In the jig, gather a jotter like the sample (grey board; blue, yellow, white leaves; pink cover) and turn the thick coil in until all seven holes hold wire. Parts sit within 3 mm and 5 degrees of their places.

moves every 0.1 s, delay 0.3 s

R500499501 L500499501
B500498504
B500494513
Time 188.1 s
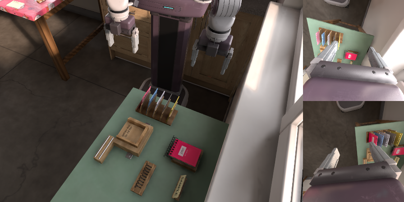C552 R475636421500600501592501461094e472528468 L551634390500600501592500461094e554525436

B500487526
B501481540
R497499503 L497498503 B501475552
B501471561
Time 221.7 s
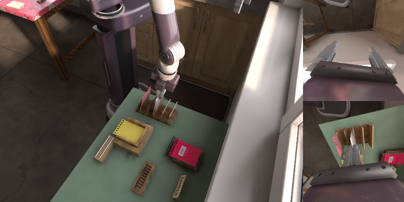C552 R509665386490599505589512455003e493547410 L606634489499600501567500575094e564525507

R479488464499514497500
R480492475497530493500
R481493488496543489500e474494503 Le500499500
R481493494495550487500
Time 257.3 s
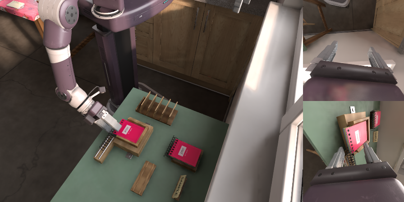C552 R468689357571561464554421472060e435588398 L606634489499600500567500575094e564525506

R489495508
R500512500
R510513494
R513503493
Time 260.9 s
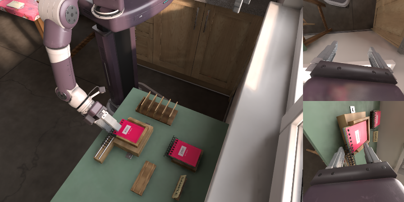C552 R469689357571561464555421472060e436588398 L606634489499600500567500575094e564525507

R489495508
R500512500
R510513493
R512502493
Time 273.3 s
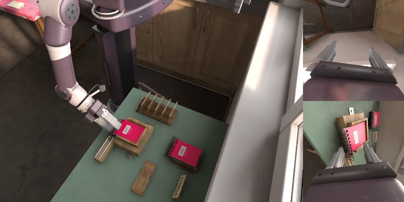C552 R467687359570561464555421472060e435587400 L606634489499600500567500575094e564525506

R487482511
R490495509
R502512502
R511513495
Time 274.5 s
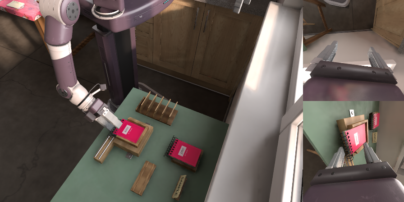C552 R468687361570561464555421472060e435587400 L606634489499600500567500575094e564525506

R491485508
R489488509
hold
hold
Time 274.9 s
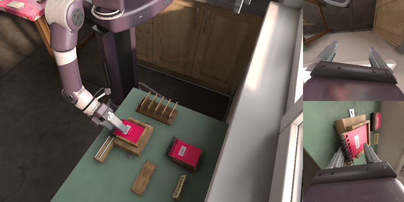C552 R471687359570562464555421472060e436585400 L606634488499600501567500575094e564525506

hold
hold
hold
hold
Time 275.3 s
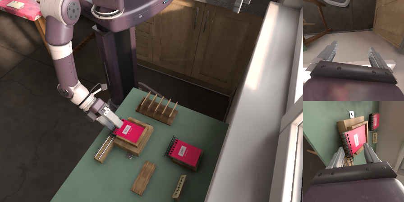C552 R469685360570562464555421472060e436584401 L606634489499600501567500575094e564525506

hold
hold
hold
R501507500
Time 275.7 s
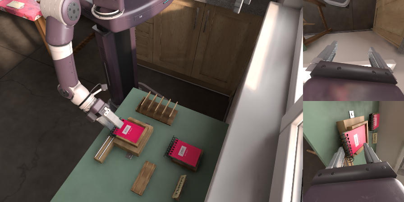C552 R469685360570561464555421472060e436584401 L606634489499600501567500575094e564525506

R502513500
R507510496
R511501494
R502491500
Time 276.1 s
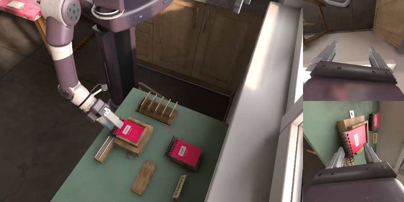C552 R469688360570561464555421472060e436587400 L606634489499600501567500575094e564525506

R491485508
R490488507
hold
hold
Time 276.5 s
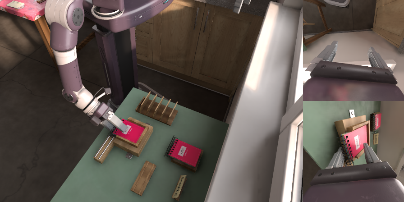C552 R470686360570562464555421472060e436585401 L606634489499600501567500575094e564525506

R500500501
hold
hold
R499506502
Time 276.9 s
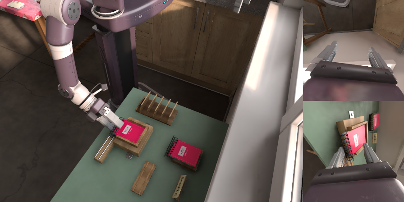C552 R469685360570562464555421472060e436584401 L606634489499600501567500575094e564525506

R500511503
R505507499
R508498496
R500489501
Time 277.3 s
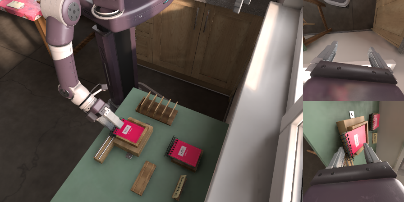C552 R469688361570561464554421472060e435587401 L606634489499600501567500575094e564525506

R490486508
R492498507
R500511502
R508510496
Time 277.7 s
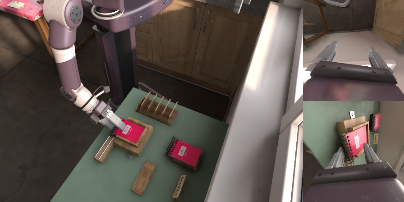C552 R470686360570562464555421472060e436584401 L606634489499600501567500575094e564525506

R510500495
R501490502
R490486509
R490499511
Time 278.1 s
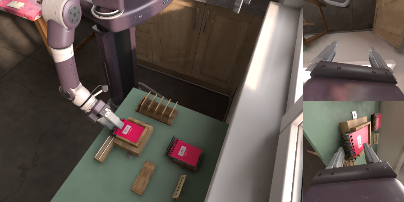C552 R470688360570561464555421472060e437587400 L606634489499600501567500575094e564525506

R495514510
R499514505
hold
hold
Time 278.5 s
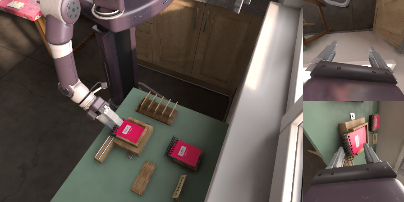C552 R468688364570561464555421472060e434586402 L606634489499600500567500575094e564525506

hold
R500499502500500500461
hold
hold
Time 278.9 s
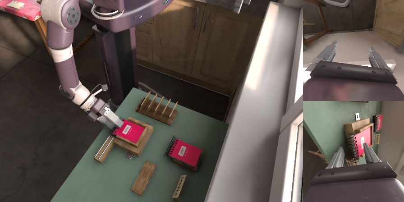C552 R468690364570561464555421472060e434588402 L606634489499600501567500575094e564525506

hold
R500498501500500500496
hold
R499498502
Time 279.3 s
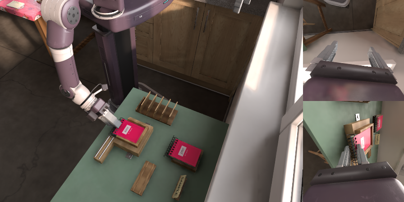C552 R468690364570561464555421472023e434588402 L606634489499600501567500575094e564525506

R499498503
R499497504
hold
hold
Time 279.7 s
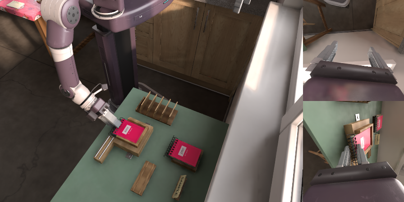C552 R468689365570562464555421472023e434587402 L606634489499600501567500575094e564525506

hold
R500499501500500500527
hold
hold
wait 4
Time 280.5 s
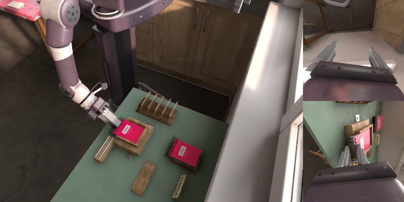C552 R468689365570562464555421472023e434587403 L606634489499600501567500575094e564525506

hold
R496495503
R489488507500500501500
R484479509501500503500
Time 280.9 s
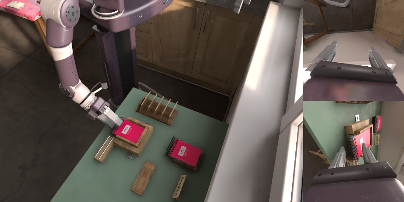C552 R468689365570562464555421472050e434587403 L606634489499600501567500575094e564525506

R484471509503500507500
R484465509505499510500
R485461509507499512500
R488468507506500510500
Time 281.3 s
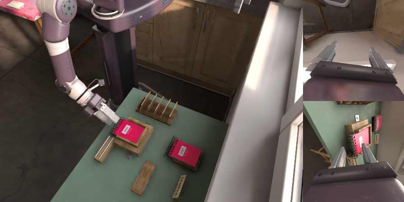C552 R462681368567566465559425470050e432577406 L606634489499600501567500575094e564525506

R494484504503500505500
R498496501
hold
hold
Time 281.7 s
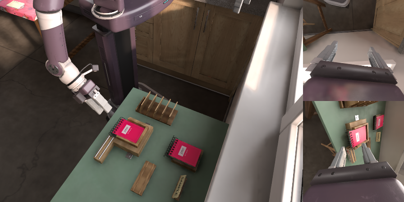C552 R458669371558576470568435465050e435561410 L606634489499600501567500575094e564525506

hold
hold
hold
hold
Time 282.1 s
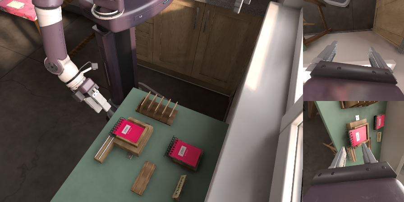C552 R457669370558576471568435465050e435560410 L606634489499600501567500575094e564525506

hold
hold
hold
hold
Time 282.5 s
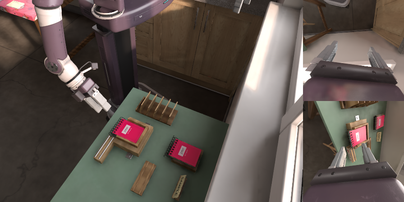C552 R457669370558576471568435465050e435560410 L606634489499600501567500575094e564525506

hold
hold
hold
hold
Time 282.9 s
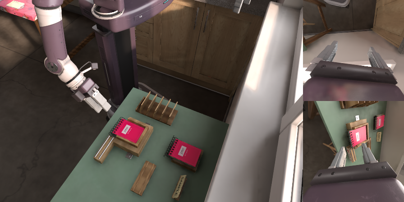C552 R457669370558576471568435465050e435560410 L606634489499600501567500575094e564525506

hold
hold
hold
hold
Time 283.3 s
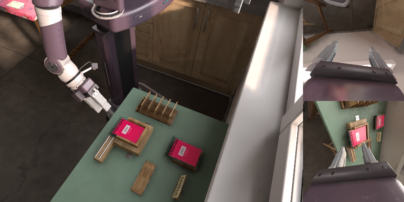C552 R457669370558576471568435465050e435560410 L606634489499600501567500575094e564525506

done
